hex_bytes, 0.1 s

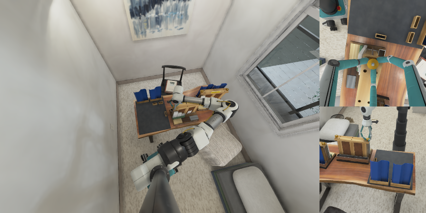R 146 1008 499, 0 100 1, 12 -1 99, 22, tips 0 -18 198, 16 8 198, -13 10 198. Base. Camera 2014, -1 89 45, 100 1 0

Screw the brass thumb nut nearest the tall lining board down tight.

8008008007FF7FA82BF64800800800800800800800800800800800800
